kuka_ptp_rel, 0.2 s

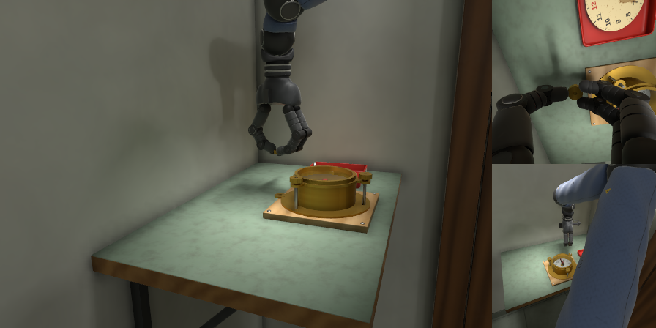R joints 132 5 -137 88 -49 43 -41, 834 23 96, 0 0 -100, -84 -55 0, 14, tips 0 -20 159, 15 17 160, -15 16 160. Torso joints 450. Base. Camera 41 374 279, 92 -31 -23, -33 -94 -3

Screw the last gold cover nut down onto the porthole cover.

PTP_REL {A1 3.05, A2 -0.57, A3 -3.41, A4 2.63, A5 5.26, A6 1.16, A7 -17.65}
GRIP(0.1)
